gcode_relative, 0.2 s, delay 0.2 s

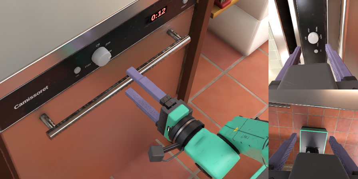R 465 37 980, 0 0 -100, 0 -100 0, 80. L 460 430 807, 100 -1 0, 0 0 -100, 60. Camera 98 801 1492, 41 -43 -81, -68 -73 4

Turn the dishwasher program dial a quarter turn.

G4 P0
